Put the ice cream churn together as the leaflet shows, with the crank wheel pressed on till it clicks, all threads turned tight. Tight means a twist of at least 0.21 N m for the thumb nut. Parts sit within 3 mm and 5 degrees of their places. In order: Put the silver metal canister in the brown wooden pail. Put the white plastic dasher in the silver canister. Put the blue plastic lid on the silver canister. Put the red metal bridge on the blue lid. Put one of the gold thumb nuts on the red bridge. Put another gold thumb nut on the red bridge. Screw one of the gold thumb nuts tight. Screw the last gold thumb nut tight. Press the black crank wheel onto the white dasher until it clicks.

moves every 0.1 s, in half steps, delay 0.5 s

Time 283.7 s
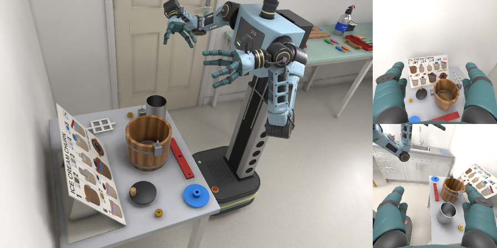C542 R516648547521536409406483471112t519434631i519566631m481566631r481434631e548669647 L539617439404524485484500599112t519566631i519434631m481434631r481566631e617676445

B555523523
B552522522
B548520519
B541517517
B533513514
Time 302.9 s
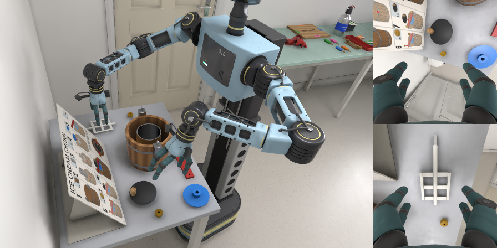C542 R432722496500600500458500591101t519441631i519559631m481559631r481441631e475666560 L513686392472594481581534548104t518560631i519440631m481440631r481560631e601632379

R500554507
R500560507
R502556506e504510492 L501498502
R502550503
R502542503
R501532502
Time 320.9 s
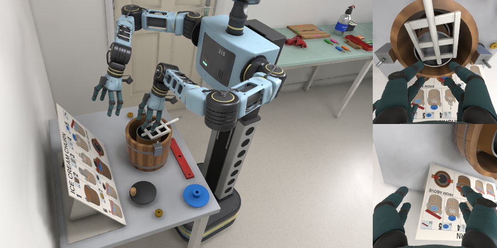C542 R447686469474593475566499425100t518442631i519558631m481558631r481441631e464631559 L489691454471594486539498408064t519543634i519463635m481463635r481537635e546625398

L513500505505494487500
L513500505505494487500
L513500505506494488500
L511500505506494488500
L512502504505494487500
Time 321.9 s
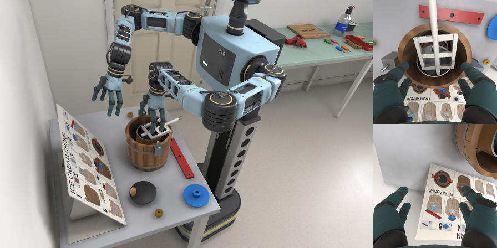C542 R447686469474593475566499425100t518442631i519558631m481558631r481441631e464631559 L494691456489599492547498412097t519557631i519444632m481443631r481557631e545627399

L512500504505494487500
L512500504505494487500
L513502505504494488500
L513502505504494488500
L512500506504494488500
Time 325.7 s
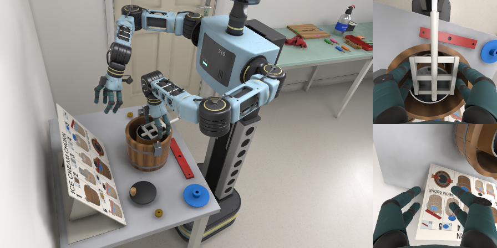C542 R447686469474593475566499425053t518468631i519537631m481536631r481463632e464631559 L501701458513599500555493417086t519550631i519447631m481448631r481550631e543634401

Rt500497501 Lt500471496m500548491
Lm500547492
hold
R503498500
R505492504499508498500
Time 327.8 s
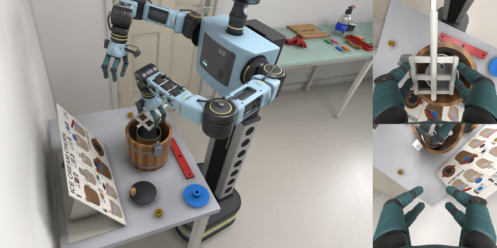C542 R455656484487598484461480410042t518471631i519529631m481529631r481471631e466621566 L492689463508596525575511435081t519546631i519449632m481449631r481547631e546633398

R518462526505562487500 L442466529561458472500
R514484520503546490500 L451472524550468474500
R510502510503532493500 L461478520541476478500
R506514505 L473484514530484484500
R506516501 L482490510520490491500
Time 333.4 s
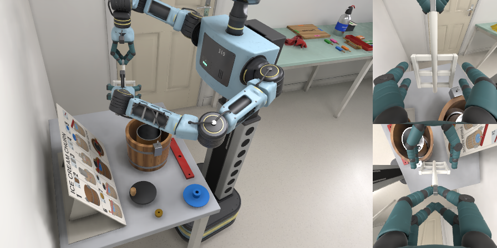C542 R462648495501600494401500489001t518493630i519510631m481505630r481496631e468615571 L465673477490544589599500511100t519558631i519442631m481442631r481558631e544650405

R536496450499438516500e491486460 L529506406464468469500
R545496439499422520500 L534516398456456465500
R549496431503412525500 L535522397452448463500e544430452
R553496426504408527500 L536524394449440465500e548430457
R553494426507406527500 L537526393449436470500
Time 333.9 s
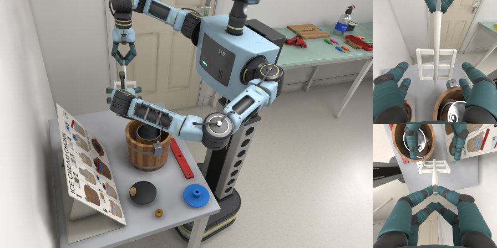C542 R463648493499600494402498480001t518493630i519510631m481505630r481496631e468615570 L467671468488551585599495516100t519558631i519442631m481442631r481559631e547648401

R553494426508406526500 L536528394450432474500
R552494427511408526500 L537528396452430480500
R552496427514408527500 L538528398454426486500
R550496428515412528500e515478416 L536528401457428494500
R548498432517416527500e518478421 L533526408460432499500
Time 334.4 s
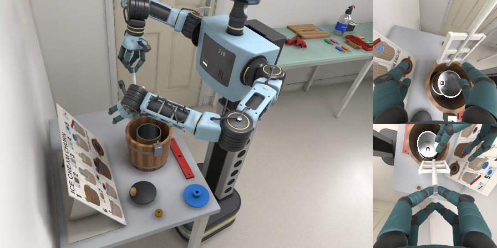C542 R472647479487599492430485430001t518493630i519510631m481505630r481496631e466612558 L473676446479578559583483552100t519558631i519442631m481442631r481558631e556636390

R543502440517424525500e519482430 L528524422466440504500
R538506449515434521500 L523520435472450505500
R530510462513450518500 L517514451479462505500
R520512473509464513500 L513510466483474504500
R514514485506476508500 L507506483491484504500
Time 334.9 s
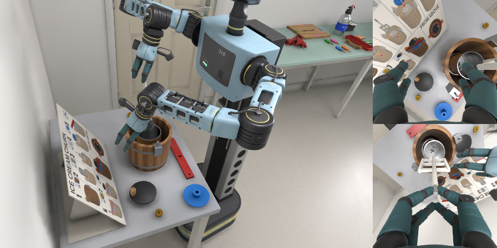C542 R482646463474596489492487401001t518493630i519510631m481505630r481496631e467608540 L480682423470594516544499590100t519558631i519442631m481442631r481559631e566627384

R507512493
R504508499
hold
hold
hold
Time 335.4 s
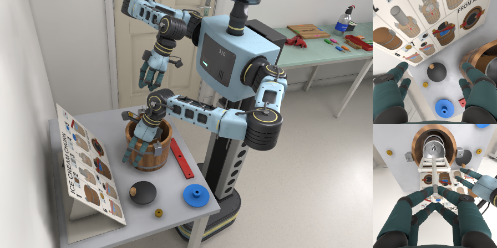C542 R488648454466593487532499405001t518493630i519510631m481505630r481496631e470606528 L484686410465593490515516598100t519558631i519442631m481442631r481559631e571625383

hold
hold
R501498504
R499498506
L501498504
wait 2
R502500503
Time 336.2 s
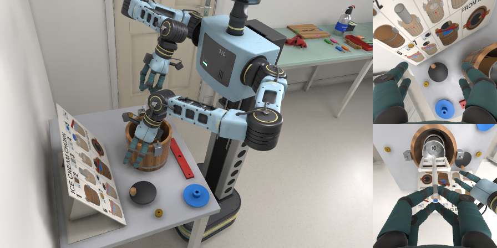C542 R489650453465593486536500407001t518493630i519510631m481505630r481496631e470606527 L484686409465593488513517598100t519558631i519442631m481442631r481559631e572625383

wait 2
R501502504
R501508504
R501518504499498498500
R500528507498498497500
R500536507
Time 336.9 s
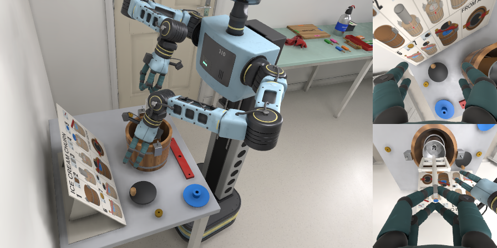C542 R489650453465593486536500407001t518493630i519510631m481505630r481496631e470606527 L484686409465593488513517598100t519558631i519442631m481442631r481559631e571625383

R499540506
R501544504
R502550503
R502558503
R502566503e493526500
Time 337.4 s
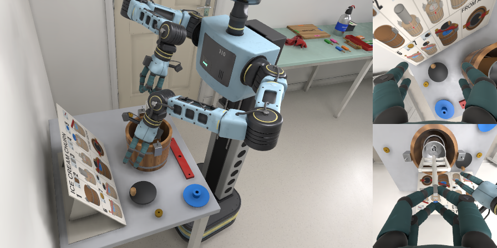C542 R489653454466593486537499407001t518493630i519510631m481505630r481496631e470608528 L484686409465593488513517598100t519558631i519442631m481442631r481559631e571625383

R502576503t500527483i500458465e493528500
R501584502
R502584503
R502578503
R502562503
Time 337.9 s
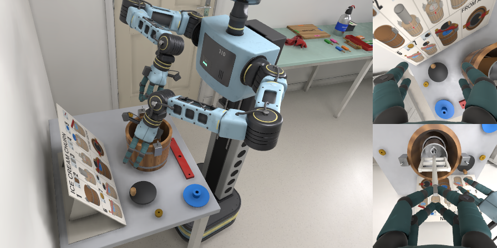C542 R488664454467593485537498407001t518493630i519510631m481505630r481496631e468613528 L484686409465593488513517598100t519558631i519442631m481442631r481559631e571625383

R502550503
R502540503
R501532502
R501522502
R501514502
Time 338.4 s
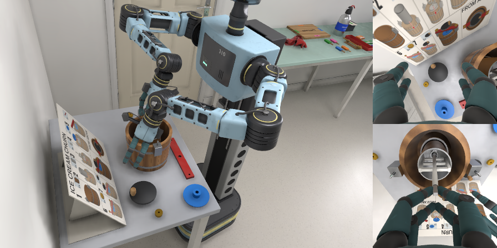C542 R488681454467593485537499407001t518493630i519510631m481505630r481496631e467620527 L484686409465593488513517598100t519558631i519442631m481442631r481559631e571625383

R502506503
hold
hold
hold
hold
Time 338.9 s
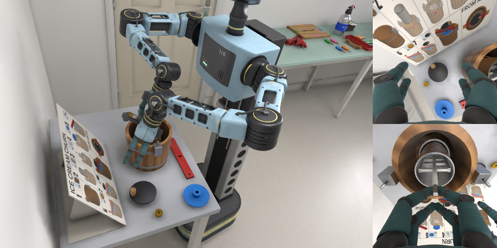C542 R488689454467593485537498407001t518493630i519510631m481505630r481496631e467624526 L484686409465593488513517598100t519558631i519442631m481442631r481559631e571625383

Le497526500
Re500498500 Le500558500
Le504586502
R501500502 Le503598508
Le499600516
Le496604525
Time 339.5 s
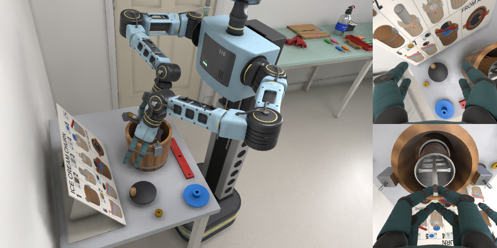C542 R489689454467593485537498407001t518493630i519510631m481505630r481496631e467625526 L484686409465593488513517598100t519558631i519442631m481442631r481559631e571625383

L501500502e494606533
Le491606543
Le486604554
Le483602563
Le481596570
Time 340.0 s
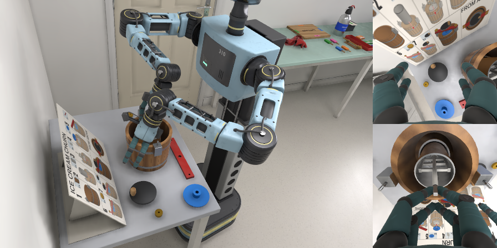C542 R489689454467593485537498407001t518493630i519510631m481505630r481496631e467624526 L484686409465593488513517598100t519558631i519442631m481442631r481559631e572640383

Le483568556
hold
hold
L501498502
hold
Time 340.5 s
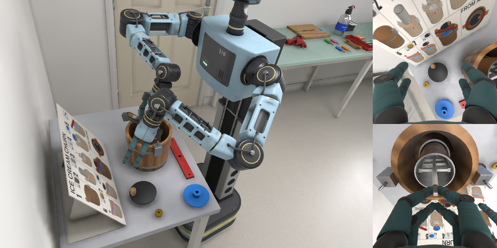C542 R489689454467593485537498407001t518493630i519510631m481505630r481496631e467624526 L484686409465593489513517598100t519558631i519442631m481442631r481559631e571662392

hold
Rt500522488i499463474m500468476r500534474 L511502502t500495500i500504500m500505500r500496500
Rt500509496i500484492m500486493r500515492 L527508500502500499500t500488500i500511500m500512500r500489500
Rt500499500i500501500m500501500r500499500 L553520499503500498500t500488500i500511500m500512500
R501498502t500497500i500503500m500503500r500497500 L581530497505500497500t500488500i500511500m500512500r500490500
R501490502t500496500i500505500m500504500r500495500 L606540494508500497500t500488500i500511500m500512500r500490500
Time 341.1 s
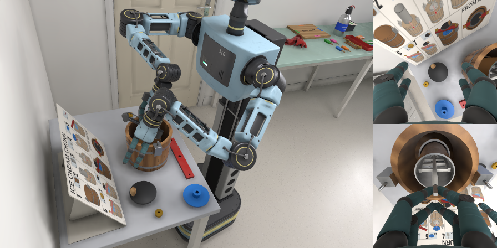C542 R489689454467593485537498407001t518493630i519510631m481505630r481496631e467624526 L484686409465593488513517598100t519558631i519442631m481442631r481559631e569671399

R501478502t500484500i500515500m500515500r500482500 L624548491511502495500t500488500i500511500m500512500r500489500
R495458503500498500500t500480500i500519500m500520500r500478500 L634552492511502495500t500490500i500511500m500512500r500489500
R486442508500494500500t500485500i500513500 L636554492510502493500t500495500i500510500m500505500r500489500
R461436518501486502500 L636554492510502493500t500497500i500504500m500505500r500496500
R438442526503478500500t500499500 L635552493510502493500i500504500r500495500
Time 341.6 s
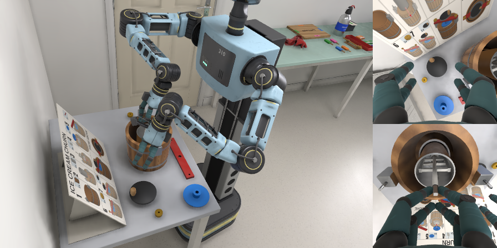C542 R488689454467593485537498407007t518490631i519513631m481508631r481493631e467624526 L493690409466593490513515598074t519544631i519454631m481455631r481547632e576672398

R415464535504470502500m500502500 L624550496510502493500t500491499i500512498m500513498r500489498
R400488538504466502500 L611550498510502493500t500499500i500502500m500502500r500498500
R391516543505462504500e490508590 L589550498508502494500m500499500r500500499
R389532544505462504500 L569550498i500496500r500503500
R395538542503462505500 L546546499
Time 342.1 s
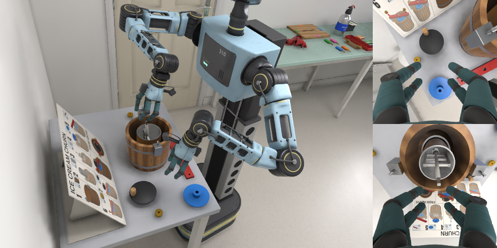C542 R485680455467593484541499409042t518471631i519529631m481528631r481472631e466621530 L521701406468595497514507599050t519533631i519466632m481467631r481534632e607671395

R406536539503466505500 L527542500500500497500
R421532534503472505500 L514532502
R438526526502478503500 L506522501
R457518518500484503500
R472510512500490503500 L501504502
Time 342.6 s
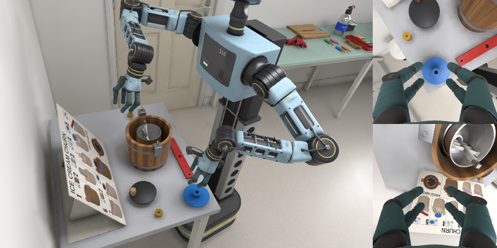C542 R464680463471593479563502423042t518471631i519529631m481529631r481471631e463621547 L541712406471596504515501599045t519531631i519469631m481470631r481531631e632658399

R486504508
hold
hold
hold
L500510503t500499500i500501500m500502500r500499500
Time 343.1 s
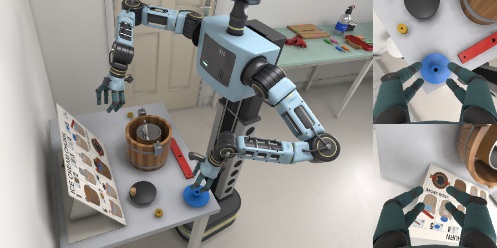C542 R449686468473593475576504435042t518471631i519529631m481529631r481471631e464625558 L543717405472596504515501599046t519531631i519469631m481469631r481531631e635659402

L498522504m500501500
L496540505
L493552505503500500500
R501500502 L493558505
L493556505
L495548503
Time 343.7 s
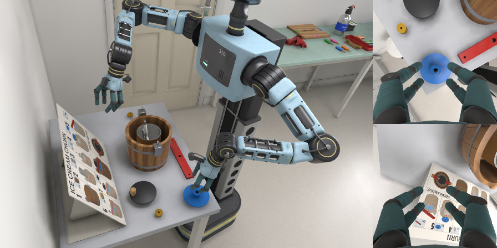C542 R448686469473593475577505436042t518471631i519529631m481529631r481471631e464625559 L543718406472596504515501599046t519531631i519469631m481470631r481531631e634659401

L495540503
L497530502
L500520503
L501512502
hold
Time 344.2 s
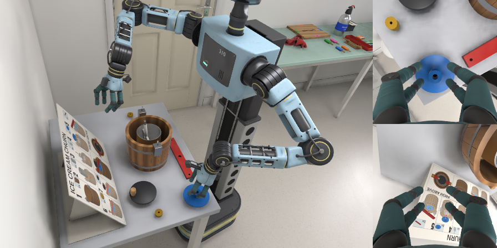C542 R448686469473593475577505436042t518471631i519529631m481529631r481471631e464625559 L541729406472596505515499599045t519530631i519469631m481470631r481530631e632663403

hold
hold
Lt500494500i500506500m500506500r500494500
Lt500498500i500503500m500503500r500497500
Lt500491498i500514497m500514497r500486497
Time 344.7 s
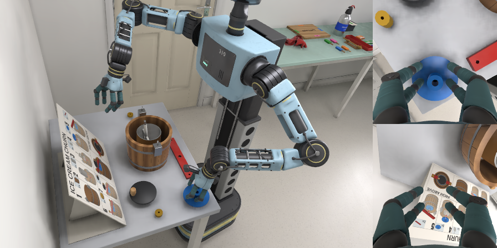C542 R448686469473593475577505436042t518471631i519529631m481529631r481471631e464625559 L540735406472596505515499599045t519530631i519469631m481470631r481530631e631667405

Lt500495500i500505500m500505500r500495500
Li500504500m500504500r500496500
Lt500497501i500502501m500498501r500502501
Lt500495499i500508498m500509498r500492498
Lt500488496i500519493m500521493r500479493
Lt500482492i500528487m500531486r500469486
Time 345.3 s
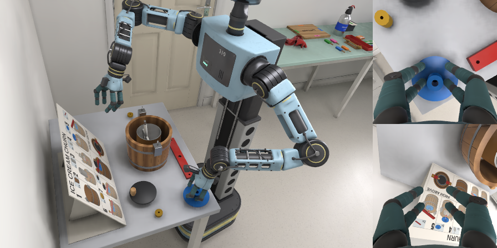C542 R448686469473593475577505436042t518471631i519529631m481529631r481471631e464625559 L540735406472596505515499599031t519524630i519477630m481477630r481523630e631667405

hold
Lt500509504i500486506m500501501r500498501
hold
hold
Lm500503499
Lm500504499r500496500
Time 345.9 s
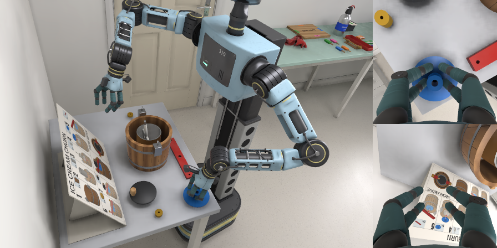C542 R448686469473593475577505436042t518471631i519529631m481529631r481471631e464625559 L540735406472596505515499599000t519511627i519494625m481480631r481521630e631667405

Li500499500m500505499r500496499
L501498502m500505499r500495499
L501486502
L500470503m500506499r500494499
L491442509m500506498r500494498
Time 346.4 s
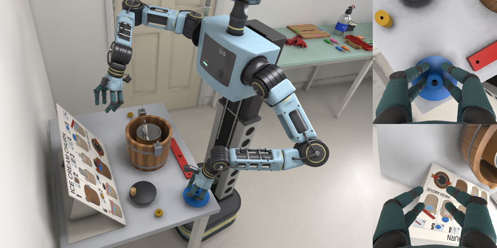C542 R448686469473593475577505436042t518471631i519529631m481529631r481471631e464625559 L540735406472596505515499599021t519519631i519482631m481478632r481522632e631667405

L482416515m500507498
L466396529r500493498
L453386533m500507498r500493498
L440388533m500508498
L427394525r500492498
L415404511r500492497
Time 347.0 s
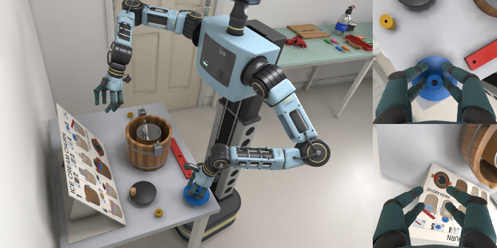C542 R448686469473593475577505436042t518471631i519529631m481529631r481471631e464625559 L540731407472596505515499599022t519519631i519481631m481478632r481522632e631666404

L405414501m500509497
L395424486r500491497
L386430477
L384436474m500509497e366478479
L389438480m500510497r500490497e377464481
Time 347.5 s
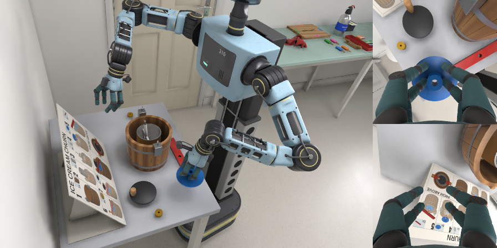C542 R448686469473593475577505436042t518471631i519529631m481529631r481471631e464625559 L530709412472596505515500599022t519519631i519481631m481479632r481521632e620669399

L406440498e397452482
R502498503500498500500 L425440518e415448484
L450440547m500511497r500489497e432446484
L471442574e442444484
L491442599e448440485
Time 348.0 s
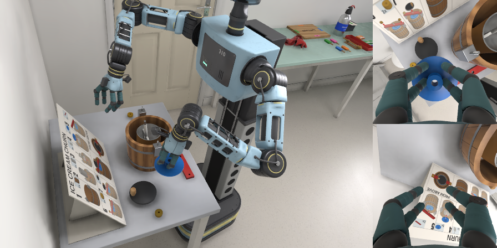C542 R448686469473593475577505436042t518471631i519529631m481529631r481471631e464625559 L508693409473596505516499599022t519519631i519481631m481479631r481521631e591673395

L506444616r500488497e450440488
L510448625m500512496e444432493
R503500500 L505458626r500488496e436432503
L492474618e429452521
L478490608r500487496e426470535
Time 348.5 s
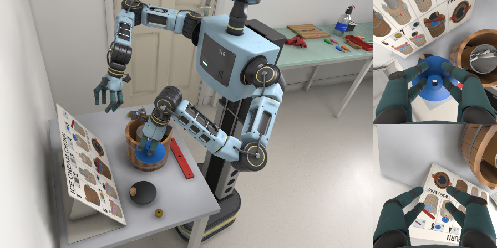C542 R447686469473593475577505437042t518471631i519529631m481529631r481471631e464625559 L492681414473596505516500599022t519519631i519481631m481479631r481521631e573662391

L466506590m500513496e430494547
L462520571e443504545
L467528550501498502500r500487496
L476530532r500486496
L485524518m500514496
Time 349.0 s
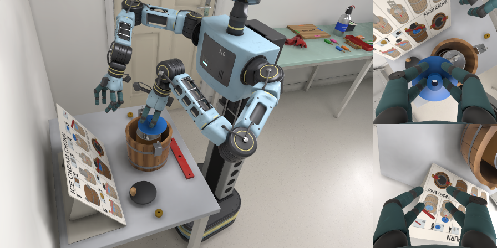C542 R448686469473593475577505437042t518471631i519529631m481529631r481471631e464625559 L492671439472596504515501599023t519519631i519481631m481479631r481521631e560649391

L495516506
Lr500486495
Lm500515495r500485495
L503500500
hold
